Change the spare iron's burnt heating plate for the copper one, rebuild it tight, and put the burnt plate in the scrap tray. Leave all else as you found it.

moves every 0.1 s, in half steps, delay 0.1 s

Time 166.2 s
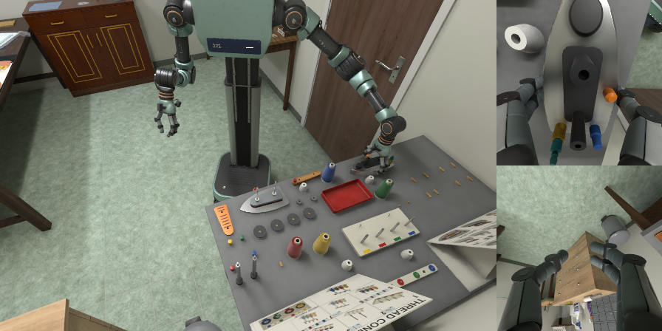C550 R410692462485591463588495453032t500475645i512524647m488524647e419674555 L651731449501600500465500594099t500559646i512444647m488442647e612641511

L499480503t500503500i500497500m500497500
L499462503t500504500i500497500m500496500
L499436503t500509499i500490500m500491500
L497418502t500507500m500494500
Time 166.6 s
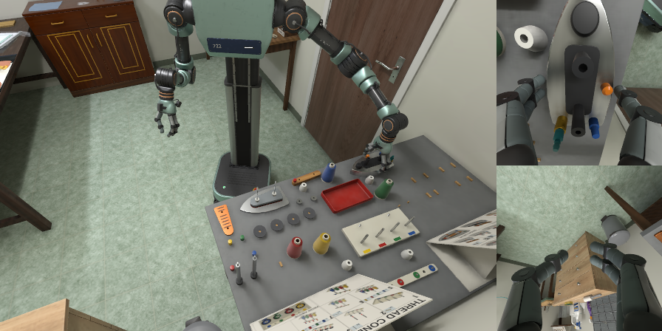C550 R410692462485591462588495453032t500475645i512524647m488524647e419674555 L651726449501600500465500594107t500563646i512441647m488438647e614638513

L481418495t500504500i500494500
L458436487
L432458476t500499500
L409476468
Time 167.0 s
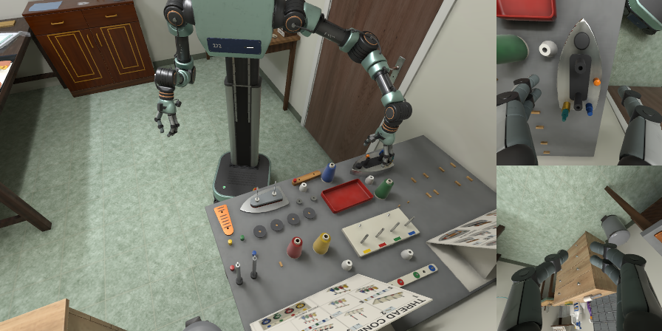C550 R410691462485591462588495453032t500475645i512524647m488524647e419674555 L645711447502600500465500594119t500569646i512433647m488433647e622623517

L401484466
L397486463
L395486462
L395486462
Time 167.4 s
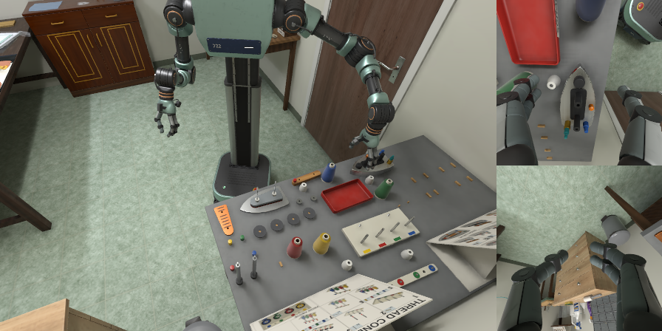C550 R410692462485591463588495453032t500475645i512524647m488524647e419674555 L624708439501600500465500594118t500568646i512433647m488433647e620628516

L396486461
L399486462
L396486464499498503500
L398486465
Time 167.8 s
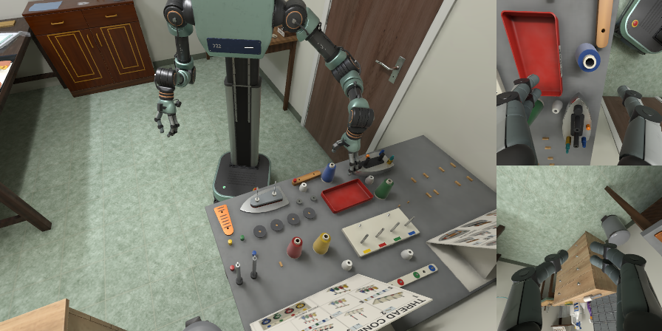C550 R410691462485591463588495453032t500475645i512524647m488524647e419674555 L601705430501600500465500594118t500568646i512433647m488433647e608645510

L397486463500500500500
L395486462
L395486462
L395486462
